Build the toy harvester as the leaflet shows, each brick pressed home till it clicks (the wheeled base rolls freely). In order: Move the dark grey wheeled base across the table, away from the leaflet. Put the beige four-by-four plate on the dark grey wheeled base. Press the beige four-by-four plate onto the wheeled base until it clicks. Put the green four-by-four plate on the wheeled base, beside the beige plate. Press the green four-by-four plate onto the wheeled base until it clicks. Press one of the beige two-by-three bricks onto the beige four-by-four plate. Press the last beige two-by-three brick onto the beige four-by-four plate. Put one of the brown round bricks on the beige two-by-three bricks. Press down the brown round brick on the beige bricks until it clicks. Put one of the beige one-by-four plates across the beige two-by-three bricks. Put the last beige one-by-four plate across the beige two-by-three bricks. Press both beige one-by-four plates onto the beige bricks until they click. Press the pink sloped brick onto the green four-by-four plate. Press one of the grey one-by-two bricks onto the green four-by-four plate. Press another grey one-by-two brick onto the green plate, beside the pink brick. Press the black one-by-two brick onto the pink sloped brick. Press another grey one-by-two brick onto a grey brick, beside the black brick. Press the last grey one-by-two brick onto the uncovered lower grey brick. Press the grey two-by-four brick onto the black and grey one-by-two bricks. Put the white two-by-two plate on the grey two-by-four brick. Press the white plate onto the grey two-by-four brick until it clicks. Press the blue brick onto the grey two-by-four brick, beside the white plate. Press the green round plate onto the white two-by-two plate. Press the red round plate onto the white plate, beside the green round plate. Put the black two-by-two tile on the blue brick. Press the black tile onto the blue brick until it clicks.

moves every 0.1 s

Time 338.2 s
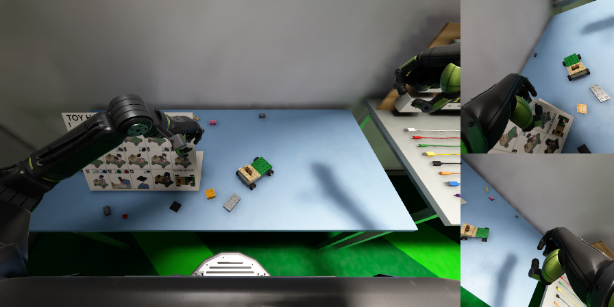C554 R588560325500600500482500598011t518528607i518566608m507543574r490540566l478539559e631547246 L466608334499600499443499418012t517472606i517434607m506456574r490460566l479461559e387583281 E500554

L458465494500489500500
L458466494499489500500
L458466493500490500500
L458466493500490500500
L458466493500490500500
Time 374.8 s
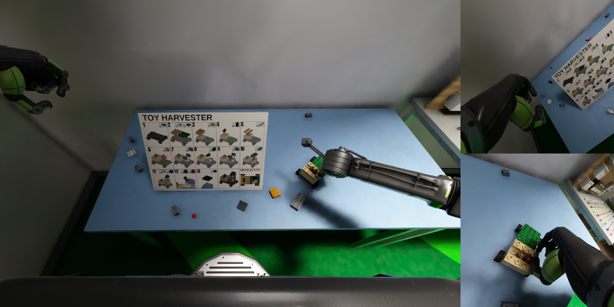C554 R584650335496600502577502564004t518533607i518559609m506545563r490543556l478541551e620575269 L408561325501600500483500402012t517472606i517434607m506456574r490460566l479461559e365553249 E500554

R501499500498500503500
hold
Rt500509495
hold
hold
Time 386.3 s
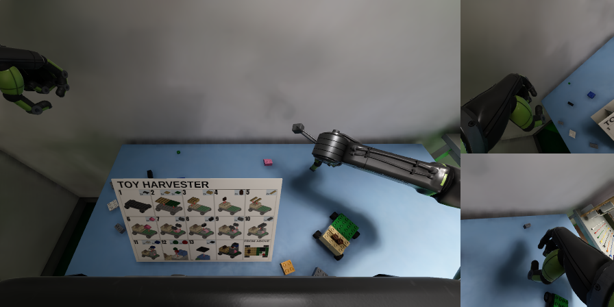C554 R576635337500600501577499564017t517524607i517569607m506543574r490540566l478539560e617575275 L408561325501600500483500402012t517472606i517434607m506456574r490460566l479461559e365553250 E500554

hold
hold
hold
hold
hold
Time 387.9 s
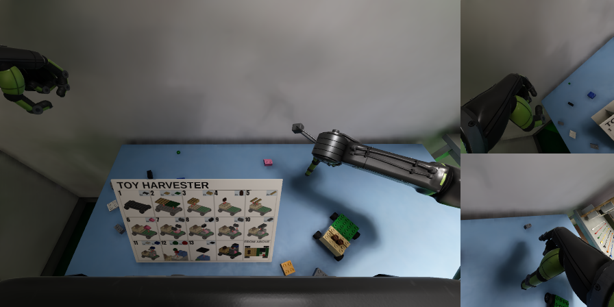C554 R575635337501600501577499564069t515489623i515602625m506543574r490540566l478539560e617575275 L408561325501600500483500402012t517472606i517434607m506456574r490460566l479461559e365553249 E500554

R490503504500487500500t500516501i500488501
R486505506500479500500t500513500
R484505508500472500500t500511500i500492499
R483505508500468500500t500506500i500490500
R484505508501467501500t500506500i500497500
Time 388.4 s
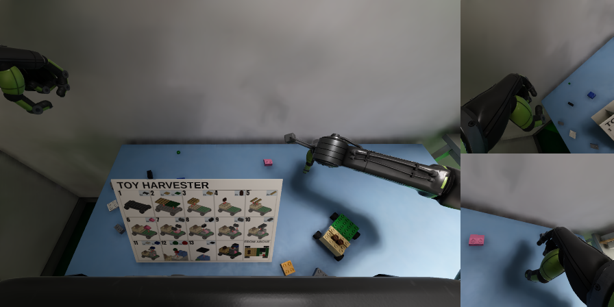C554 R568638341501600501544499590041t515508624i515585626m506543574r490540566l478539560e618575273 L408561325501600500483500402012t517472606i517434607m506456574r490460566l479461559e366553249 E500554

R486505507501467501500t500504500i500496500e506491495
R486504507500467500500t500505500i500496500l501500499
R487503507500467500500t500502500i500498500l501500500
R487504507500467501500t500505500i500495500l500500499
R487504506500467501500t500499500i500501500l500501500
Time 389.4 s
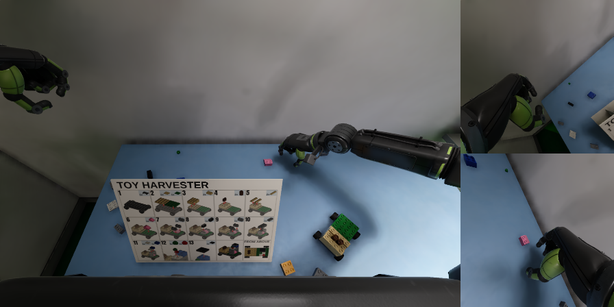C554 R553644348500600501430499572035t515513624i515581626m506543574r490540566l479540560e617565280 L408561325501600500483500402012t517472606i517434607m506456574r490460566l479461559e365553249 E500554

R488504506500470500500
R486505506500468500500
R484505506500466500500
R483506507500466501500
R482507508500469500500
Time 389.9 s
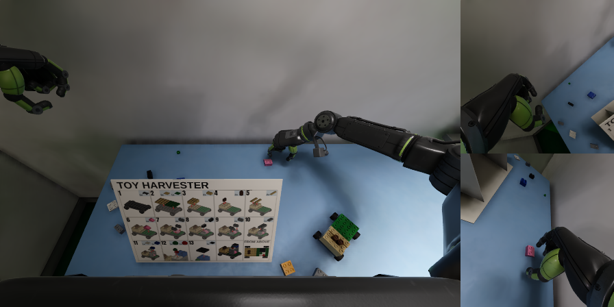C554 R545647353500600500402500521035t515513624i515581626m506543574r490540566l478539560e606573290 L408561325500600500483500402012t517472606i517434607m506456574r490460566l479461559e365553249 E500554

R482509508500472500500
R485509507500480500500
R489512504500490500500
R494509502
hold
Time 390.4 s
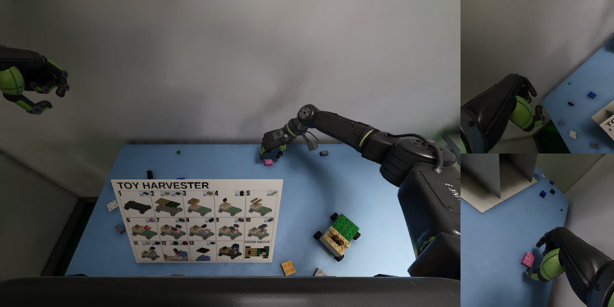C554 R538653356500600500400500490035t515513624i515581626m506543574r490540566l478539560e592579298 L408561325501600500483500402012t517472606i517434607m506456574r490460566l479461559e366553249 E500554

hold
R501499499
hold
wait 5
R502498499
hold
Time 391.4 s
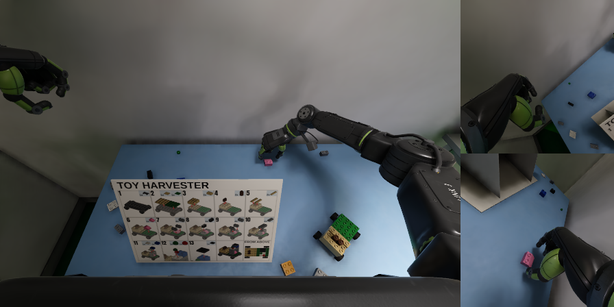C554 R538653356500600500400500491035t515513624i515581626m506543574r490540566l478539560e592579298 L408561325501600500483500402012t517472606i517434607m506456574r490460566l479461559e366553249 E500554

hold
R500500499t500501500i500499500
R501504499t500505500i500495500
R501509500e494502502
R501512500500501500500t500505500i500495500
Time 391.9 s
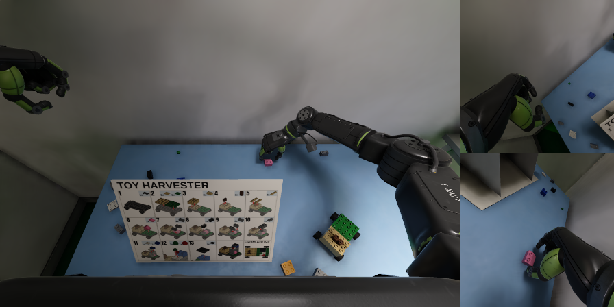C554 R538655356500600500400500491029t515516624i515577626m506543574r490540566l478539560e591579299 L408561325501600500483500402012t517472606i517434607m506456574r490460566l479461559e366553249 E500554

R501512500t500504500i500494500
R501511498t500504500i500494500
R501509499t500504500i500494500
R501505499t500504500i500493500
Rt500504500i500493500
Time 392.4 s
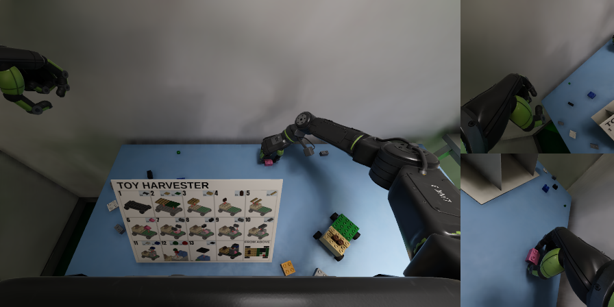C554 R538660356500600500400500492019t515522624i515568626m506543574r490540566l478539560e588582299 L408561325501600500483500402012t517472606i517434607m506456574r490460566l479461559e366553249 E500554

Rt500504500i500493500
Rt500501500i500497500
Rt500506499i501492498
Rt501512497i502487496m500500497r500500497l501500498
Rt501517496i502484495
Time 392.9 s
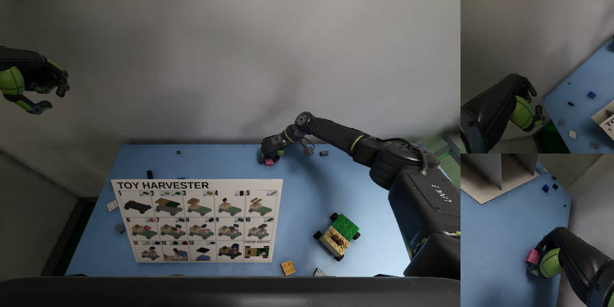C554 R538660356500600500400500492016t515523624i515565626m506544572r490540564l479539559e588582299 L408561325501600500483500402012t517472606i517434607m506456574r490460566l479461559e366553249 E500554

Rm500500497r500500497l501501497
R501497499t501518496i502484495m500500497r500500497l501501497
R501487499m500500497r500500497
R502475500500501500500m500500497r500500497l500500498
R508461500500506500500m500500497r500500497l500500498
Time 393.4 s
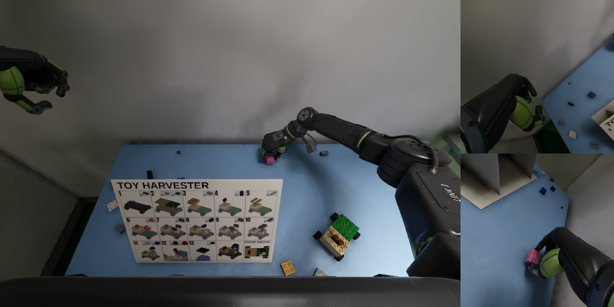C554 R539653356500600500400500493015t515523625i515565626m507544568r490540560l479540555e591580298 L408561325501600500483500402012t517472606i517434607m506456574r490460566l479461559e366553249 E500554

R515451500500511500500e531471491
R521447501500516500500m500500497r500501498l500501498e533468488
R524448501500518500500e531470485
R526449501500520500500m500500497r500501498l500501498e529473482
R527450501500522500500e528474478
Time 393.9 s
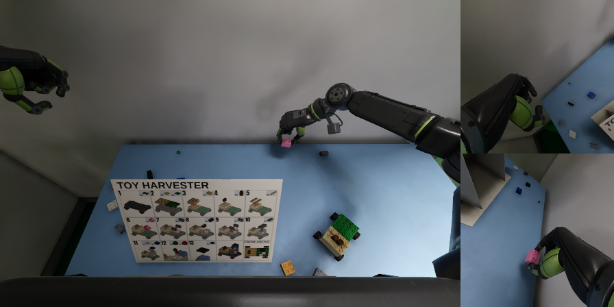C554 R551626357501600501403501526015t515524625i515565626m507544564r491541557l479541552e608564291 L408561325501600500483500402012t517472606i517434607m506456574r490460566l479461559e365553249 E500554

R528450498500524501500e526474477
R528450495500525501500m500501499r499502499l500501499e525472474
R528451490499525500500e523475471
R527452485499526500500
R526452481500526500500
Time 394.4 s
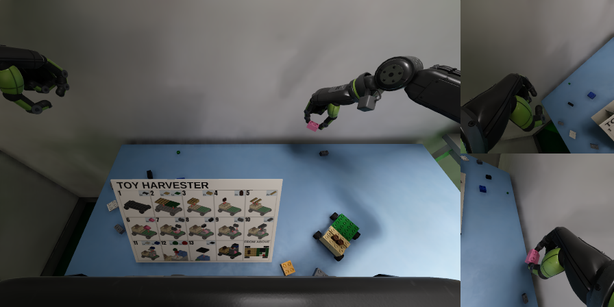C554 R565599353500600501426500567016t515524625i515565626m507545563r490542556l478542551e622550275 L408561325501600500483500402012t517472606i517434607m506456574r490460566l479461559e365553249 E500554

R525455476500526500500
R524456472499525500500
R523457470499524500500
R523458469499522500500
R523459468499520500500
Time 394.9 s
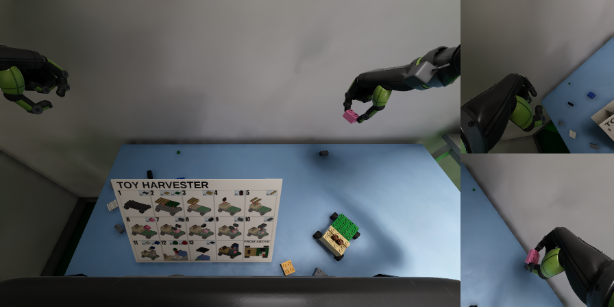C554 R578576338500600501462499592016t515524625i515565626m507545563r490542556l478542551e630546256 L408561325501600500483500402012t517472606i517434607m506456574r490460566l479461559e365553250 E500554

R522460469499518500500
R520462471499515500500
R516469477499511500500
R512477483499507500500
R506487491
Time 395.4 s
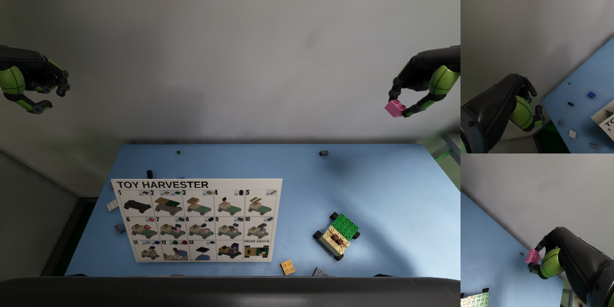C554 R587561326500600501483499598016t515524625i515565626m507545562r490542556l478542551e632545246 L408561326501600500483500402012t517472606i517434607m506456574r490460566l479461559e365553250 E500554

hold
R500499499
hold
hold
hold
R499499499
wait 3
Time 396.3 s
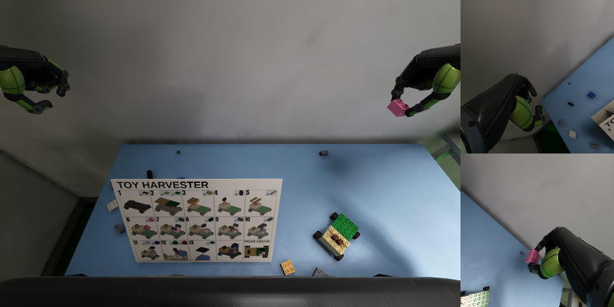C554 R587560325500600500482500598016t515524625i515565626m507545563r490542556l478542551e632545246 L408561326501600500483500402012t517472606i517434607m506456574r490460566l479461559e365553250 E500554

B497501500
B489502500
B476505500
B464508500
B454510500
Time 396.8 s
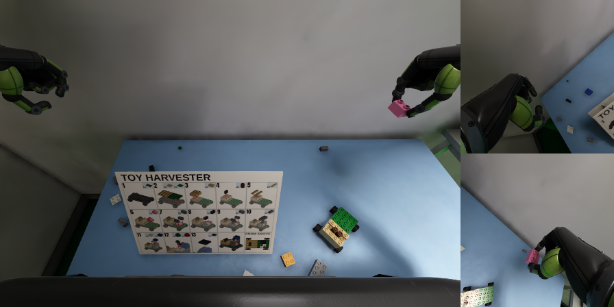C554 R587561324500600499482501598016t515524625i515565626m507545563r490542556l478542551e631545243 L408561324500600499483499402012t517472606i517434607m506456574r490460566l479461559e365552246 E500554

B446511500
B441512499
B440512499
B441512500
B444512500
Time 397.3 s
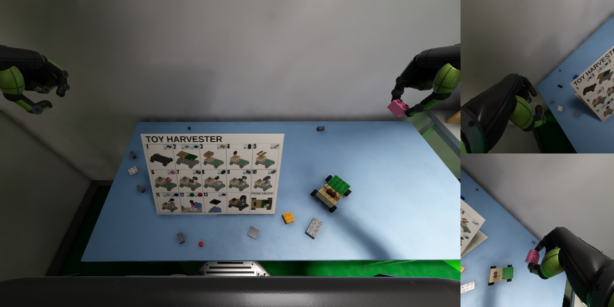C554 R587560325500600500482500598016t515524625i515565626m507545563r490542556l478542551e632545246 L408561326501600500483500402012t517472606i517434607m506456574r490460566l479461559e365553250 E500554

B450511500
B459509500
B470506500
B482504499
hold
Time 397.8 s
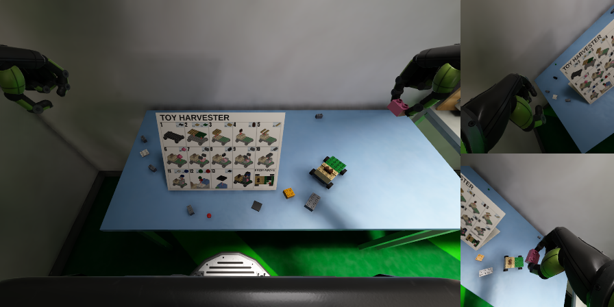C554 R587560326500600501482499598016t515524625i515565626m507545563r490542556l478542551e632545248 L408561326501600501483501402012t517472606i517434607m506456574r490460566l479461559e366553252 E500554

hold
hold
hold
hold
hold
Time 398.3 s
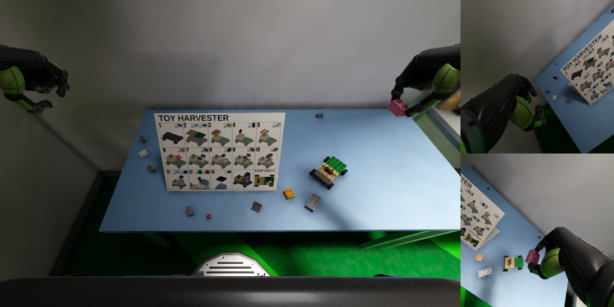C554 R587561325500600500482500598016t515524625i515565626m507545563r490542556l478542551e631545245 L408561325500600500483500402012t517472606i517434607m506456574r490460566l479461559e365553249 E500554

hold
hold
hold
hold
R502510502500499500500
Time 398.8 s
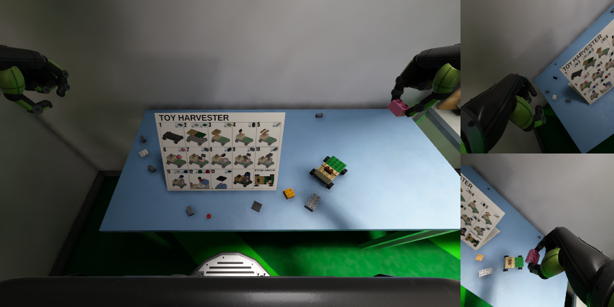C554 R587560325500600500482500598016t515524625i515565626m507545563r490542556l478542551e632545246 L408561325501600500483500402012t517472606i517434607m506456574r490460566l479461559e365553250 E500554

R505522505500497500500
R508535508500495500500
R510545511501494500500
R510551513501492500500
R511552514500490500500
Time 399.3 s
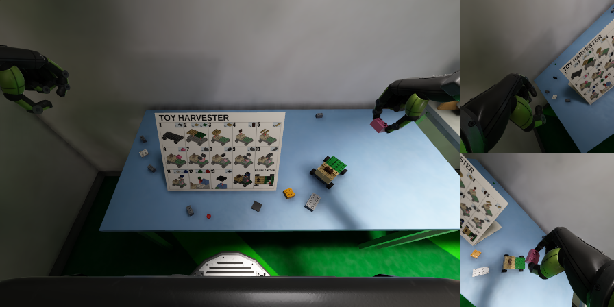C554 R590578330500600500474500597016t515524625i515565626m507545562r490542556l478542551e632549242 L408561326501600500483500402012t517472606i517434607m506456574r490460566l479461559e365553250 E500554

R511552514500490500500
R510552513501489500500
R510551513501489500500
R510551513501489500500
R510552514501489500500
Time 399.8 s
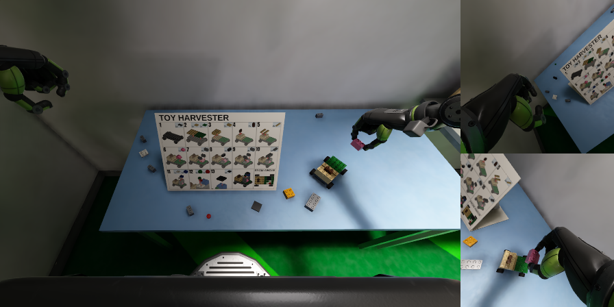C554 R596609339500600500454500589016t515524625i515565626m507545563r490542556l478542551e631551247 L408561326500600500483500402012t517472606i517434607m506456574r490460566l479461559e365553250 E500554

R510552514501489500500e496507524
R510551513500490500500e493510528
R510550513500491500500e491513529
R509547511501493500500
R508541509501495500500
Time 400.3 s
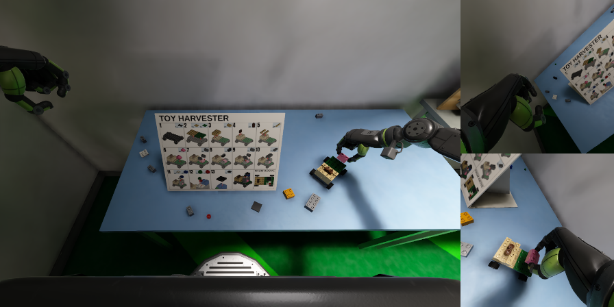C554 R602637347499600499439500579016t515524625i515565626m507545562r490542556l478542551e627558261 L408561325500600500483500402012t517472606i517434607m506456574r490460566l479461559e365553249 E500554

R505531505
R502520502501499499500
R501510501
hold
hold
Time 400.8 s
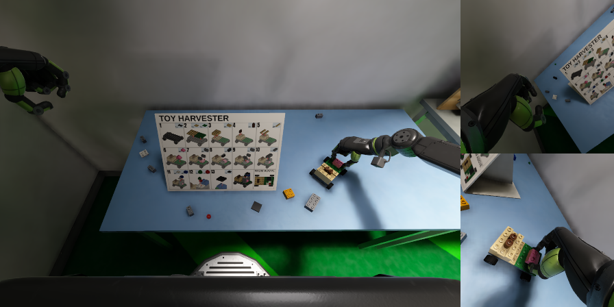C554 R604648349500600500437500578016t515524625i515565626m507545562r490542556l478542551e625564266 L408561325500600500483500402012t517472606i517434607m506456574r490460566l479461559e365553249 E500554

R499498499
hold
hold
hold
R500501500500500501500
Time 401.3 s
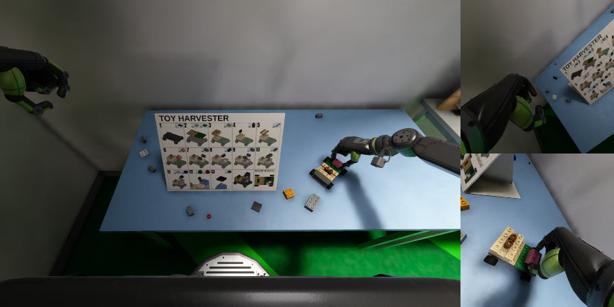C554 R603648349500600500437500578016t515524625i515565626m507545562r490542556l478542551e625564266 L408561325500600500483500402012t517472606i517434607m506456574r490460566l479461559e365553249 E500554

R499502502
R499502501
hold
hold
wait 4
R500499500
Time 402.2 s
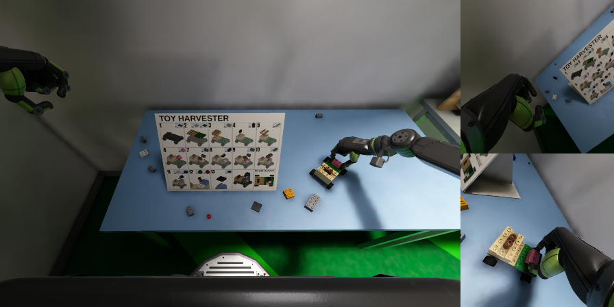C554 R603649349499600500437500578016t515524625i515565626m507545563r490542556l478542551e624565267 L408561325500600500483500402012t517472606i517434607m506456574r490460566l479461559e365553249 E500554

hold
R500500500499499501500
R500501499
R500501499500500500500
R500500499
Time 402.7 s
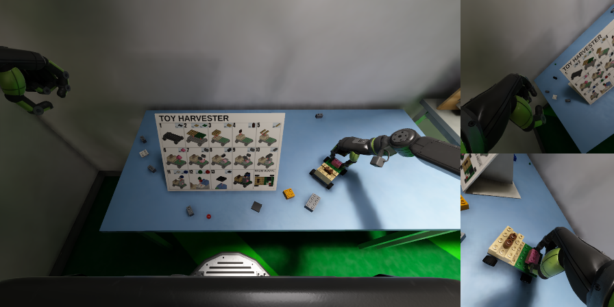C554 R603650349499600499437500577016t515524625i515565626m507545563r490542556l478542551e624565267 L408561325500600500483500402012t517472606i517434607m506456574r490460566l479461559e365553249 E500554

R500501499
R500503499
R500504499
R500505499
R499506499
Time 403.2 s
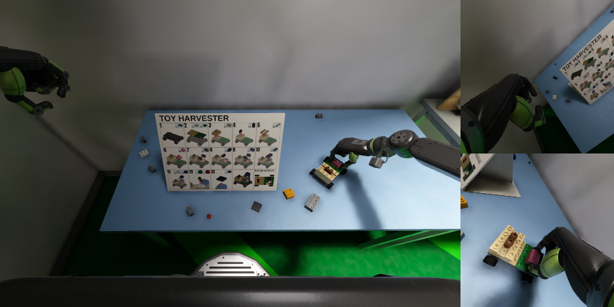C554 R604651350499600500437500578016t515523625i515564626m507545562r490542556l478542551e624566268 L408561325501600500483500402012t517472606i517434607m506456574r490460566l479461559e365553249 E500554

R500498499
R500497499
hold
hold
hold
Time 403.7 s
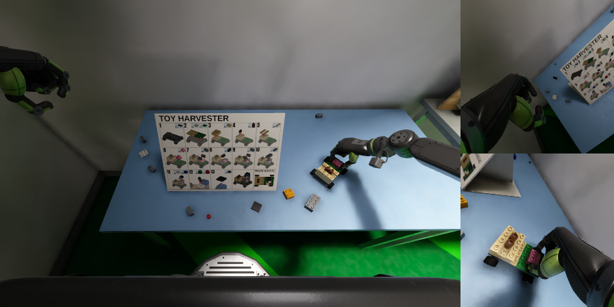C554 R603651349499600499437500577016t515523625i515564626m507545563r490542556l478542551e624566267 L408561325500600500483500402012t517472606i517434607m506456574r490460566l479461559e365553249 E500554

hold
hold
hold
hold
R499497499
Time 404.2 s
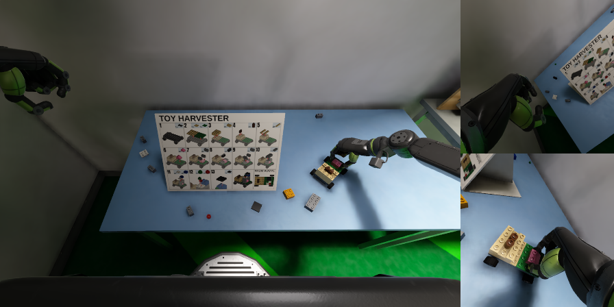C554 R603651349499600499437500577016t515523625i515564626m507545562r490542556l478542551e624566267 L408561325500600500483500402012t517472606i517434607m506456574r490460566l479461559e365553249 E500554

R499496499
R500495499
R500495499
R500496499
hold
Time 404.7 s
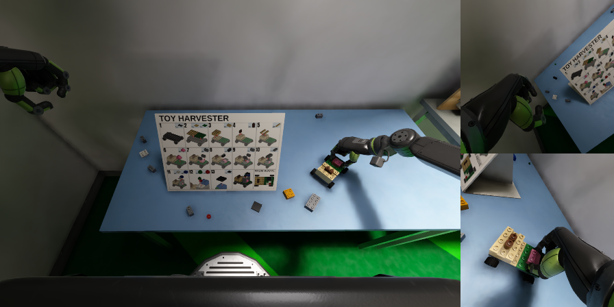C554 R603649349499600499437500577016t515523625i515564626m507545562r490542556l478542551e624565267 L408561325500600500483500402012t517472606i517434607m506456574r490460566l479461559e365553249 E500554

hold
hold
Rt503518495r500501500
hold
hold
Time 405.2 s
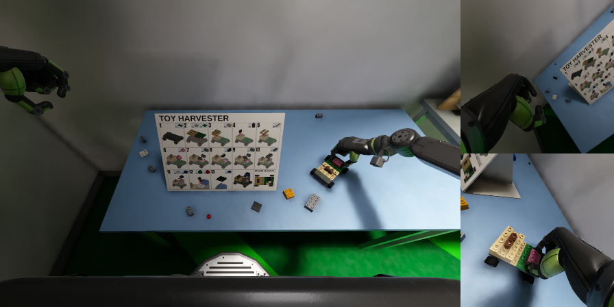C554 R603649349499600499437500577016t516524624i515565626m507545563r490543556l478542551e624565267 L408561325500600500483500402012t517472606i517434607m506456574r490460566l479461559e365553249 E500554

hold
hold
R500498499499500501500
R502499501493500507500
R503499502488501513500
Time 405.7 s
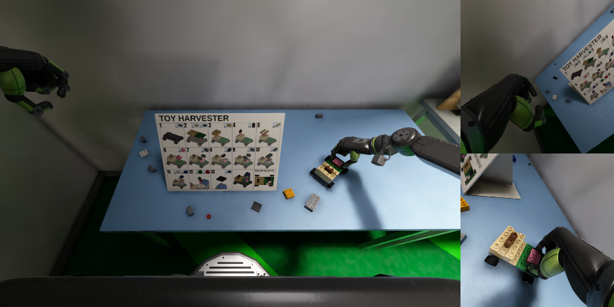C554 R604649350495600495437501578016t516524624i515565626m507545563r490543556l478542551e623566269 L408561325500600500483500402012t517472606i517434607m506456574r490460566l479461559e365553249 E500554

R502500501491500511500
R501500500
R500501499
R499503498t501517495
R499504499
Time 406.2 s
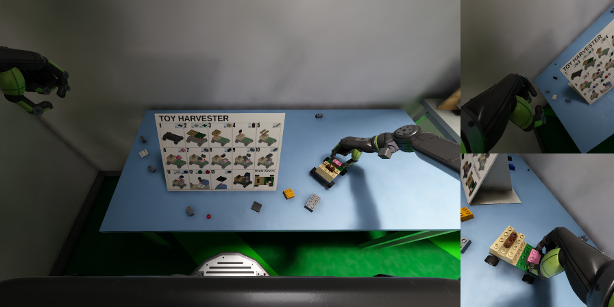C554 R604650350485598487437501577016t516524624i515565626m507545563r490543556l478542551e620570273 L408561325500600500483500402012t517472606i517434607m506456574r490460566l479461559e365553249 E500554

R500503500499500500500
R500502500
hold
R500499499
hold
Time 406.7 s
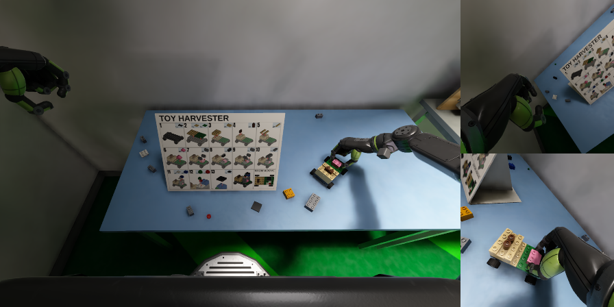C554 R604651350485598487437501577016t516523624i515564625m507545562r490543556l478542551e619570274 L408561325501600500483500402012t517472606i517434607m506456574r490460566l479461559e365553249 E500554

hold
hold
hold
hold
hold
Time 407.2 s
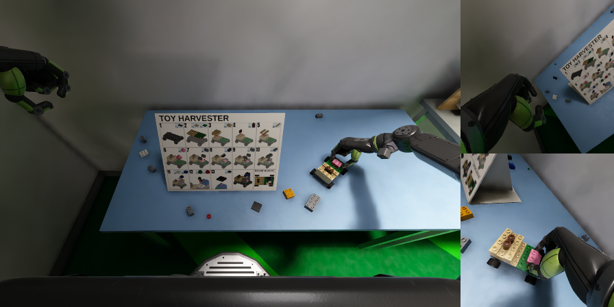C554 R604651350485598487437501577016t516523624i515564625m507545562r490543556l478542551e620570274 L408561325501600500483500402012t517472606i517434607m506456574r490460566l479461559e365553249 E500554

R499499499t500518496
R499498499
R499497499
R500496499
R500495499
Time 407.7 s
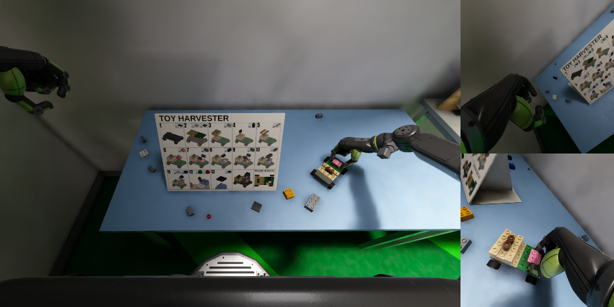C554 R604651350485598486437501577016t514523624i515564626m507545563r490543556l478542551e620570273 L408561325500600500483500402012t517472606i517434607m506456574r490460566l479461559e365553249 E500554

hold
R499497499
hold
R500498500
hold
